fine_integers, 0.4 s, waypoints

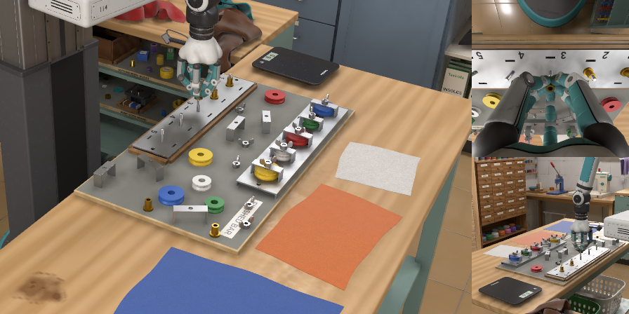R 399 42 87, 0 0 -100, 72 69 0, 9, tips 0 -13 146, 12 -4 146, 7 10 146, -7 10 146, -12 -4 146. Camera 1429 -1388 997, -45 72 -53, 82 57 7
39864,4233,8693,12325,28877,24,894,0,-1269,14589,1246,-416,14587,748,987,14584,-726,998,14608,-1182,-389,14619

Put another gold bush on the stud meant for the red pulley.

39810,4270,7720,12326,28878,25,0,0,-432,14123,-153,-15,13787,-63,-32,13861,232,-30,13806,216,-234,13770
